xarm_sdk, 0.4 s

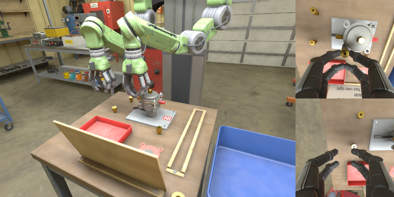R 452 -216 946, 0 0 -100, 0 100 0, 32, tips 18 -24 146, 18 24 147, -18 24 146, -18 -24 146. L 464 -30 955, 0 0 -100, -5 100 0, 16, tips 18 16 146, 18 -16 146, -18 -6 142, -18 5 143. Base. Camera 975 296 1251, -78 -42 -47, -45 89 -5
right.set_servo_cartesian([452.1, -216.1, 946.1, 180.0, 0.1, -179.8])
right.set_gripper_position(216)
right.move_thumb(18.1, -23.8, 146.2)
right.move_index(18.4, 24.3, 146.6)
right.move_middle(-18.4, 24.1, 146.4)
right.move_ring(-18.4, -23.8, 146.5)
left.set_servo_cartesian([464.2, -29.6, 955.4, 179.9, -0.1, -176.9])
left.set_gripper_position(106)
left.move_thumb(18.1, 15.7, 146.2)
left.move_index(18.4, -16.0, 146.0)
left.move_middle(-18.4, -5.8, 142.3)
left.move_ring(-18.4, 5.3, 142.5)
base.move(0.0, 0.0, 0.0)

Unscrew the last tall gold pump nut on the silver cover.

right.set_servo_cartesian([451.7, -216.1, 946.3, 180.0, 0.1, -179.8])
right.set_gripper_position(217)
right.move_index(18.4, 25.0, 146.3)
right.move_middle(-18.4, 24.2, 146.4)
right.move_ring(-18.4, -24.0, 146.5)
left.set_servo_cartesian([455.8, -15.6, 955.9, 180.0, -0.1, -123.3])
left.set_gripper_position(7)
left.move_thumb(18.2, -0.4, 139.2)
left.move_index(18.4, 4.9, 137.0)
left.move_middle(-18.4, 5.3, 137.3)
left.move_ring(-18.4, -5.7, 137.5)
base.move(-0.1, 0.0, 0.0)
